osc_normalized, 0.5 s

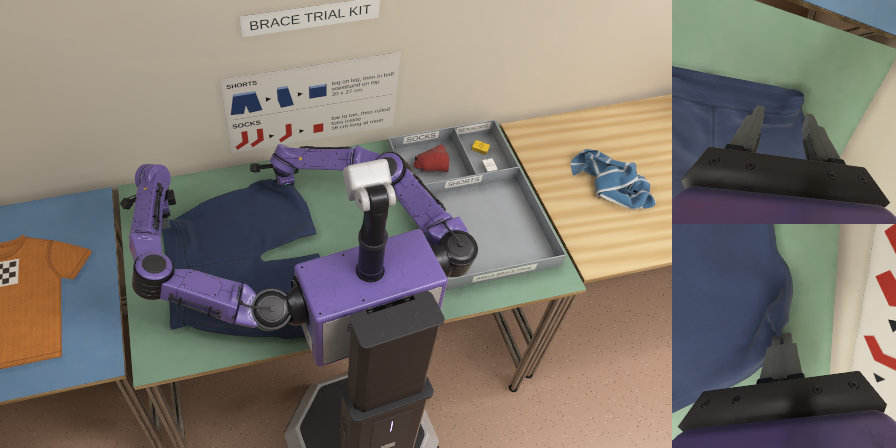R 659 50 49, 42 -2 -91, 91 -3 42, 3. L 581 436 115, 16 2 -99, 98 -8 16, 54. Base. Camera -779 402 1770, 56 -21 -80, -34 -94 1

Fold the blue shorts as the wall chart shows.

[0.000, 0.000, 0.000, 0.000, 0.000, 0.000, 1.00, 0.176, -0.048, -0.157, -0.015, 0.208, -0.031, -0.16, 0.000, 0.000, 0.000]
